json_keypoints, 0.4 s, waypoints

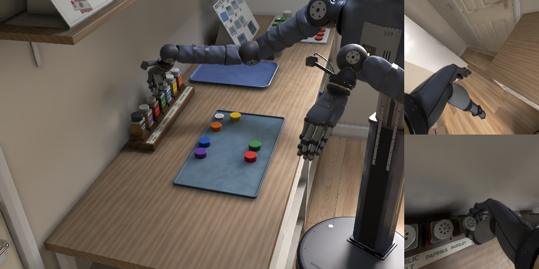R 396 -785 996, 1 -1 -100, -17 -99 1, 30, tips 14 26 123, 25 71 125, 5 71 124, -10 43 56, -22 41 51. L 564 87 1205, 0 0 -100, -100 0 0, 96, tips 15 12 123, 21 -106 124, 4 -106 125, -13 -107 122, -28 -104 102. Base. Camera 1422 618 1882, -56 -63 -54, -71 70 -7
{"right": {"points": [394.5, -783.7, 1115.8, 400.2, -760.2, 995.6, 391.7, -809.6, 996.0], "thumb": [14.4, 25.9, 123.5], "index": [25.4, 70.6, 125.0], "middle": [5.1, 71.2, 124.2], "ring": [-10.2, 43.0, 55.9], "little": [-21.8, 41.4, 50.8]}, "left": {"points": [563.7, 87.9, 1325.0, 505.7, 87.4, 1205.0, 621.7, 87.5, 1205.0], "thumb": [15.1, 12.0, 123.1], "index": [21.1, -105.7, 124.2], "middle": [4.0, -106.2, 125.3], "ring": [-12.5, -106.9, 121.5], "little": [-28.1, -104.4, 102.2]}, "base": [0.0, 0.0, 0.000]}

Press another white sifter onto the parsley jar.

{"right": {"points": [395.8, -785.7, 1116.1, 401.4, -757.2, 996.2, 391.6, -814.1, 996.1], "thumb": [14.1, 20.8, 123.8], "index": [24.7, 75.4, 125.1], "middle": [5.7, 75.0, 124.4], "ring": [-10.6, 42.6, 55.5], "little": [-21.4, 41.3, 50.7]}, "left": {"points": [565.5, 84.2, 1325.0, 507.3, 84.0, 1205.1, 623.3, 84.2, 1204.9]}, "base": [0.0, -0.1, 0.000]}
